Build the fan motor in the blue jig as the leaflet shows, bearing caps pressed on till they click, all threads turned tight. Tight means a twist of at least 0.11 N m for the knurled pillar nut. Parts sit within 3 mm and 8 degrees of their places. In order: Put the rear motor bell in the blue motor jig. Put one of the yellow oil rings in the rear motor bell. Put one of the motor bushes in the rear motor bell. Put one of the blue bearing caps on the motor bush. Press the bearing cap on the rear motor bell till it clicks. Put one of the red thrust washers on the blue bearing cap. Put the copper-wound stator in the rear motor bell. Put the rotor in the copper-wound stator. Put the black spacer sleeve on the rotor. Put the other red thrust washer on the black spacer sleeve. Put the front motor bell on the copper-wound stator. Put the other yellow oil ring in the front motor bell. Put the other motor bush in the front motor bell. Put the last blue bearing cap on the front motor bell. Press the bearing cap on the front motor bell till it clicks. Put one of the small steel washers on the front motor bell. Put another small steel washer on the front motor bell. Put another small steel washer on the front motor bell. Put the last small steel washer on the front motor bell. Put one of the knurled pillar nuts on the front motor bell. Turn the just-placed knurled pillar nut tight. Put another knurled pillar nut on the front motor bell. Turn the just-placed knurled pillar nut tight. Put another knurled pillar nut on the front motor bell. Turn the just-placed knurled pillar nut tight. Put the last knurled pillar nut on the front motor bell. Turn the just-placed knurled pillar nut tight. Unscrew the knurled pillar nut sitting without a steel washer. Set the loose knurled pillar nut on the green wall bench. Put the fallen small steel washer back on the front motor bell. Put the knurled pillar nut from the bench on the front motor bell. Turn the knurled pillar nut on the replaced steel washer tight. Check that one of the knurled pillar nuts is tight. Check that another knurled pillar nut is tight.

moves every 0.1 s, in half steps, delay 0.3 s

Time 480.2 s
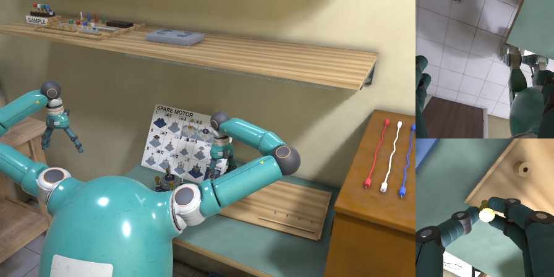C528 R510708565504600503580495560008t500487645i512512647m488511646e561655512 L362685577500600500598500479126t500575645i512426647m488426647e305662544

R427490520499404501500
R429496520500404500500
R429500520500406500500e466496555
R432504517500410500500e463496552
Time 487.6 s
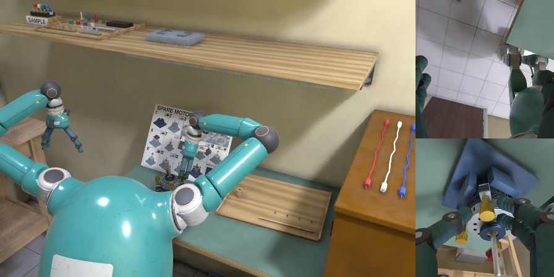C528 R476713575471595492539505408028t500477646i512522647m488522647e550653532 L362685577500600500598500479126t500575645i512426647m488426647e305662544

R499498499531396508500
R499500499532396509500e505516503
R499500499532394509500
R500500497531394508500
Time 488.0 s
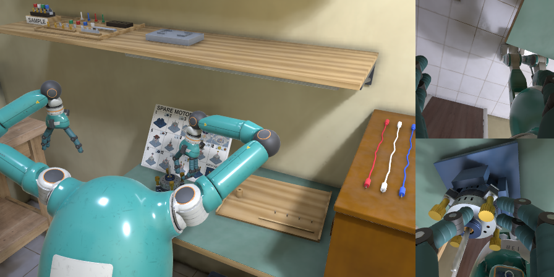C528 R476713574471595492587523455027t500478645i512522646m488522647e552657533 L362685577500600500598500479126t500575645i512426647m488426647e305662544

R501500499531396508500t500504500i500496500m500495500
R501500499531396508500t500505500i500495500e504512502
R501500499532396509500t500505500m500494500
R501500499532396509500t500505500i500495500m500494500
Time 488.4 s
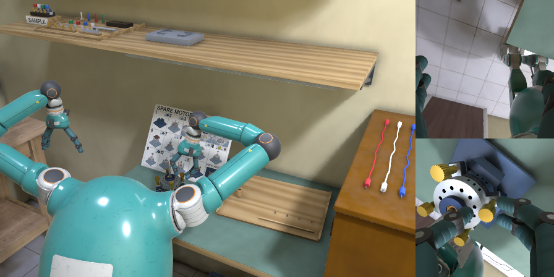C528 R476713574471595492585530544023t500480645i512520646m488520647e553661534 L362685577500600500598500479126t500575645i512426647m488426647e305662544

R501502499531396508500t500505500i500495500m500494500
R501502499531396508500t500505500i500495500m500494500e501512504
R500500500531402508500t500499500i500495500m500500499
R500500500518440505500i500495500
